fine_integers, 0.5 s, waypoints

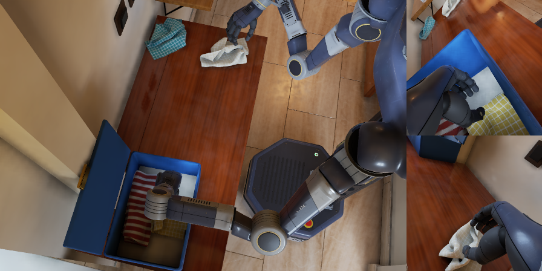R 431 -296 117, 1 25 -97, 75 63 17, 40, tips 15 19 125, 21 74 125, 4 74 125, -12 75 121, -27 77 109. L 533 310 56, -1 12 -99, -5 99 12, 31, tips 15 -24 124, 21 -71 125, 4 -70 125, -13 -70 122, -28 -72 109. Base. Camera 401 558 1233, 7 -37 -93, -97 -23 2
43109,-29642,11650,-12565,-27568,-3588,4006,1481,1912,12456,2078,7407,12525,401,7428,12519,-1234,7470,12149,-2738,7702,10935,53339,31007,5614,822,-31316,-1840,3102,1498,-2422,12428,2114,-7089,12525,394,-6959,12501,-1254,-6966,12180,-2793,-7160,10897,0,0,0

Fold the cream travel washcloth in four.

43102,-29642,11642,-12563,-27560,-3608,3977,1497,1889,12456,2075,7412,12522,404,7433,12516,-1231,7475,12145,-2737,7719,10934,52390,31714,18484,839,-31303,-1632,3038,1494,-2434,12428,2128,-6911,12529,391,-7028,12502,-1252,-6981,12182,-2791,-7165,10894,2,12,-2
